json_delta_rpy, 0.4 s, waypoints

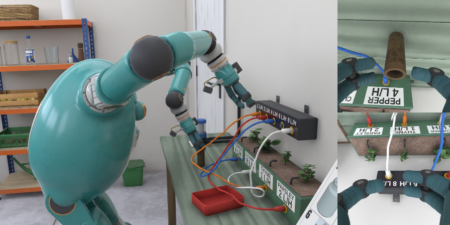R 481 -305 312, 56 -9 -82, 5 100 -7, 24, tips 0 -21 130, 12 20 131, -12 21 131. L 412 30 75, 44 -5 -90, 7 100 -2, 47, tips 0 33 129, 12 -32 130, -12 -31 130. Base. Camera 114 -1209 497, 13 97 -20, 99 -14 -3

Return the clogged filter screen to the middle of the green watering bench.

{"right": {"position": {"x": -0.2, "y": -0.1, "z": 0.1}, "thumb": {"thumb_x": 0.0, "thumb_y": 0.1, "thumb_z": 0.0}, "index": {"index_x": 0.0, "index_y": -0.3, "index_z": -0.1}, "middle": {"middle_x": 0.0, "middle_y": 0.6, "middle_z": 0.4}}, "left": {"position": {"x": -6.1, "y": 15.7, "z": 75.6}, "rotation": {"roll": -0.1, "pitch": -0.6, "yaw": -0.1}, "thumb": {"thumb_x": 0.0, "thumb_y": -0.2, "thumb_z": -0.1}, "index": {"index_x": 0.0, "index_y": -0.4, "index_z": 0.8}, "middle": {"middle_x": 0.0, "middle_y": -0.3, "middle_z": -0.2}}}
